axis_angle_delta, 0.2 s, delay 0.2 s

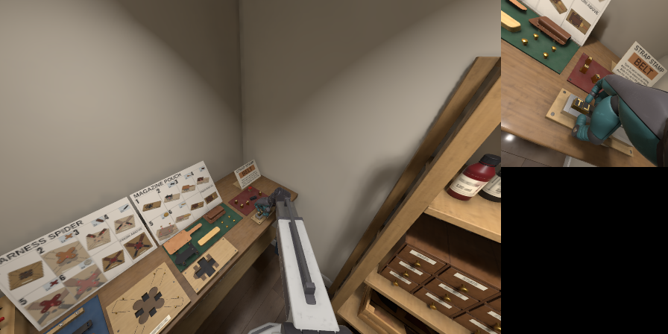R 657 -122 834, -6 5 -100, 90 43 -3, 10, tips 18 27 105, 18 69 105, 7 34 79, -8 29 69, -17 31 62. Base. Camera 38 144 1628, 79 -25 -56, -30 -95 0

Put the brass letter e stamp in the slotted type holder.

position: 0.2 0.1 2.1; rotation: -0.63 -0.66 -0.40 2.5; gripper: 1.0; thumb: 0.0 0.0 0.0; index: 0.0 0.0 0.0; middle: -0.1 0.2 0.8; ring: -0.1 0.2 0.7; little: -0.1 0.1 0.5
